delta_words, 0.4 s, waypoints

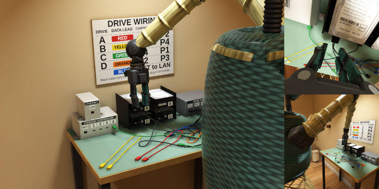R -22 479 1403, 5 99 -11, 89 0 45, 36. Base. Camera 619, -1 30 95, 100 3 0

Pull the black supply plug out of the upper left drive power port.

R left 7 down 6 away 13 tipaway 0 B500500500
